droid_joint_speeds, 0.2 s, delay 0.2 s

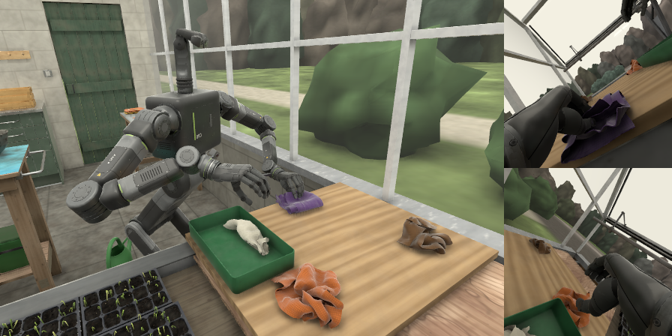R joints -4 61 5 137 -155 50 -137, 450 -299 994, 57 8 -82, 82 9 57, 50, tips 15 14 124, 21 79 125, 4 79 126, -12 80 122, -27 81 109. L joints 40 56 -88 110 -79 -36 132, 436 115 800, 61 -43 -66, -54 38 -75, 0, tips 15 -39 125, 22 -52 126, 3 -50 126, -13 -47 122, -28 -49 110. Torso joints 281. Base. Camera 779 -998 1379, -41 84 -36, 90 43 -4

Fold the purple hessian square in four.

[0.00, 0.00, 0.00, 0.00, 0.00, 0.00, 0.00, 0.48, 0.000, 0.000, 0.000, 0.000, 0.000, 0.000, 0.000, 0.000, 0.000, 0.000, 0.000, 0.000, 0.000, 0.000, 0.000, -0.04, 0.10, 0.02, 0.11, -0.11, -0.06, 0.09, 1.00, 0.000, 0.000, 0.000, 0.000, 0.000, 0.000, 0.000, 0.000, 0.000, 0.000, 0.000, 0.000, 0.000, 0.000, 0.000, 0.000, 0.000, 0.000, 0.00]
